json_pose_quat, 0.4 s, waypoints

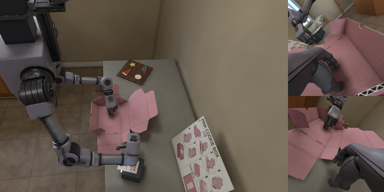R 424 -235 64, 1 2 -100, 24 97 2, 41, tips 15 19 124, 23 75 126, 5 75 126, -11 40 66, -27 38 60. L 342 74 18, 10 -2 -100, -1 100 -2, 41, tips 15 -18 124, 23 -75 126, 5 -75 126, -11 -40 66, -27 -38 59. Base. Camera 266 -819 1252, 22 61 -76, 97 -24 8
{"right": {"position": [0.424, -0.235, 0.064], "rotation": [0.006, 0.121, 0.993, 0.011], "gripper": 0.041, "thumb": [0.015, 0.019, 0.124], "index": [0.023, 0.075, 0.126], "middle": [0.005, 0.075, 0.126], "ring": [-0.011, 0.040, 0.066], "little": [-0.027, 0.038, 0.060]}, "left": {"position": [0.342, 0.074, 0.018], "rotation": [0.048, -0.005, 0.999, -0.011], "gripper": 0.041, "thumb": [0.015, -0.018, 0.124], "index": [0.023, -0.075, 0.126], "middle": [0.005, -0.075, 0.126], "ring": [-0.011, -0.040, 0.066], "little": [-0.027, -0.038, 0.059]}, "base": [0.000, 0.000, 0.000]}

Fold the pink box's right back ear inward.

{"right": {"position": [0.448, -0.216, 0.023], "rotation": [0.009, 0.119, 0.993, 0.009], "index": [0.023, 0.076, 0.125], "middle": [0.005, 0.076, 0.125], "ring": [-0.011, 0.040, 0.067]}, "left": {"position": [0.338, 0.075, 0.006], "rotation": [0.045, -0.004, 0.999, -0.017], "gripper": 0.045, "thumb": [0.016, -0.016, 0.125], "index": [0.023, -0.076, 0.126], "ring": [-0.011, -0.040, 0.065]}}
